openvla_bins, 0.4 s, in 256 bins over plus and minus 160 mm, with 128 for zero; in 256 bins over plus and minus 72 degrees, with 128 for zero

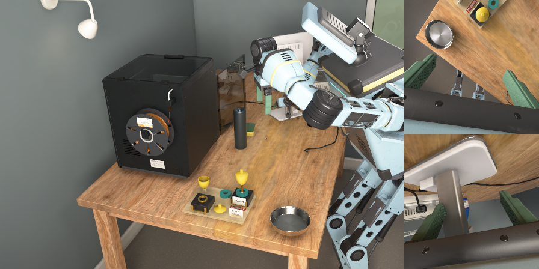R 459 -164 2403, -6 13 99, -99 12 -8, 89. L 224 -111 1550, 6 88 46, -12 -45 88, 110. Base. Camera 1082, -7 -88 -46

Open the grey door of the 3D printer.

130 129 126 128 128 128 205 128 128 128 128 128 128 255 128 128 128
